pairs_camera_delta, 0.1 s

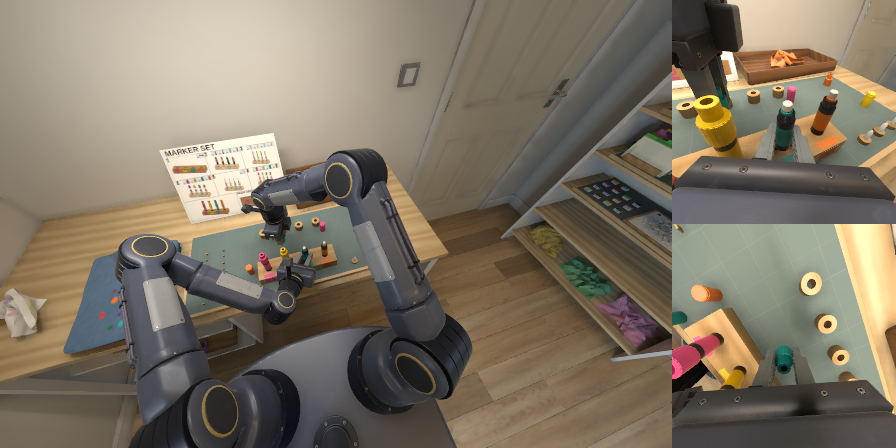R -196 51 801, -3 59 81, 9 -80 59, 23. L -103 109 772, 19 -48 86, 98 17 -12, 21. Base. Camera 757, 0 -61 -79

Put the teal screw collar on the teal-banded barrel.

R: position x=+12 y=-4 z=-19 rotation rx=+2.0 ry=-16.2 rz=-20.3 grip=-4 | L: position x=+0 y=+1 z=-1 rotation rx=-0.2 ry=+0.2 rz=+0.0 grip=-4 | base forward=+0 left=+0 turn_left=+0.0
